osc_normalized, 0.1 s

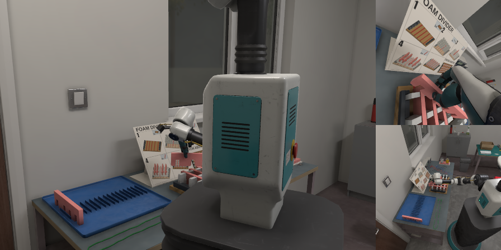R 419 -549 171, -10 -17 -98, 55 -83 9, 9, tips 16 35 124, 21 59 125, 5 59 125, -10 40 67, -21 39 59. Base. Camera -183 640 568, 44 -88 -19, -89 -45 1

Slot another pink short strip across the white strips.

[-0.044, -0.076, 0.003, 0.004, -0.003, -0.117, 1.00, 0.000, 0.000, 0.000, 0.000, 0.000, 0.000, 0.000, 0.000, 0.000, 0.000, 0.000, 0.000, 0.000, 0.000, 0.000, 0.000, 0.000, 0.000]
